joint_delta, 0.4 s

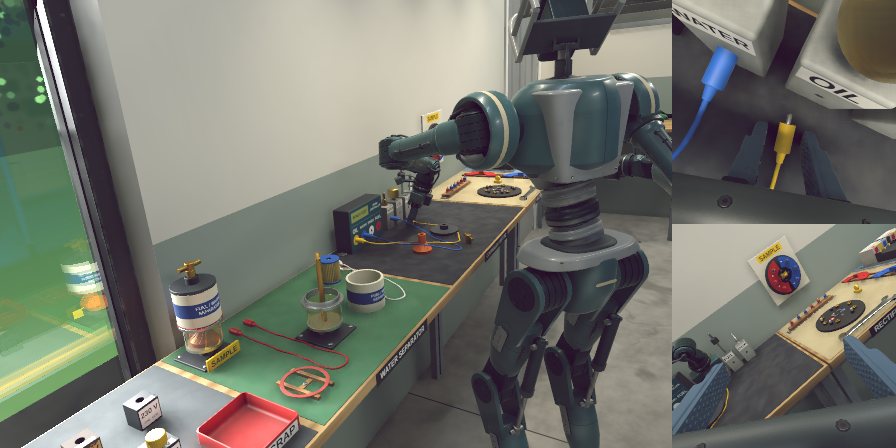R joints -50 -1 46 139 110 -46 126, 279 -341 188, 96 26 -7, 22 -91 -34, 110. L joints 76 17 -101 68 -117 76 -72, 571 137 15, 22 26 -94, 75 -66 -1, 32. Torso joints 464. Base. Camera -924 919 567, 90 -30 -31, -34 -93 -10

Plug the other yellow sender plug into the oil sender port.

L500504500506497497505468 B500500500
